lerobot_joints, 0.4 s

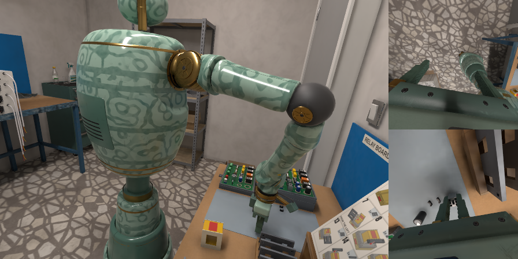R joints -10 88 -54 110 58 -37 133, 161 -476 21, 1 -1 -100, -98 -19 -1, 17. L joints 106 80 -82 107 155 -142 84, 365 436 439, 0 -1 -100, 0 -100 1, 110. Torso joints 463. Base. Camera -448 -634 554, 74 59 -32, 64 -77 7
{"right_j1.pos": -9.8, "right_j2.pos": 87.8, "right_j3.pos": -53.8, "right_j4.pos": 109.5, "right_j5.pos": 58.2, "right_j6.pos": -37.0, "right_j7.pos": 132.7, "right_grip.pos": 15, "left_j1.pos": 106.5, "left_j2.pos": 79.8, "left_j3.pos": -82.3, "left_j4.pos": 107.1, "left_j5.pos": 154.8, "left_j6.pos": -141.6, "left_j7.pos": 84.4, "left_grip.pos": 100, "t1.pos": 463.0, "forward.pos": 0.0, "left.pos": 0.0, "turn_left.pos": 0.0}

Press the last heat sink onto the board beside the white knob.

{"right_j1.pos": -9.8, "right_j2.pos": 97.2, "right_j3.pos": -52.8, "right_j4.pos": 118.8, "right_j5.pos": 60.9, "right_j6.pos": -37.2, "right_j7.pos": 133.0, "right_grip.pos": 0, "left_j1.pos": 106.5, "left_j2.pos": 79.8, "left_j3.pos": -82.3, "left_j4.pos": 107.1, "left_j5.pos": 154.8, "left_j6.pos": -141.6, "left_j7.pos": 84.4, "left_grip.pos": 100, "t1.pos": 463.1, "forward.pos": 0.0, "left.pos": 0.0, "turn_left.pos": 0.0}
